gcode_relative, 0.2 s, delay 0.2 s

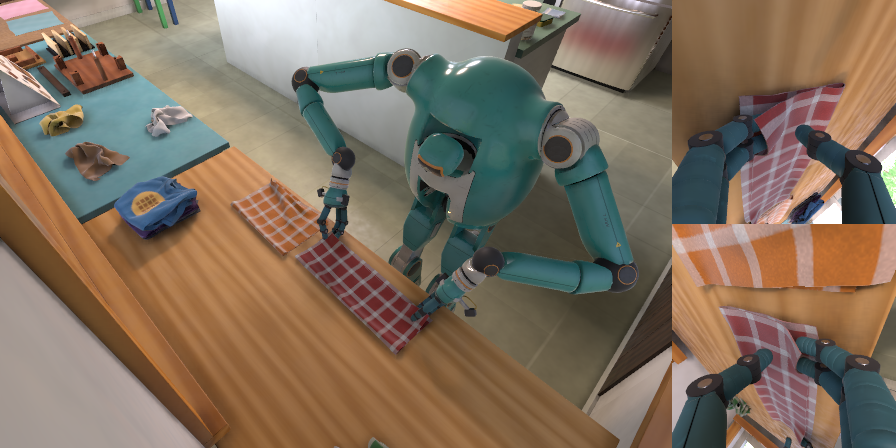R 393 -175 815, 54 30 -79, -84 9 -54, 22, tips 0 -20 146, 12 19 147, -12 19 147. L 414 190 813, 54 -30 -78, 83 9 54, 22, tips 0 20 145, 12 -19 146, -12 -19 147. Base. Camera 935 425 1761, -46 -49 -74, -72 69 0

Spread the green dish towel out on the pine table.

T1 G91 G1 X-10.7 Y-2.4 Z3.6 A0.0 B0.8 C0.5 S22.3
T2 G91 G1 X-10.8 Y2.5 Z3.6 A0.0 B0.7 C0.0 S22.4
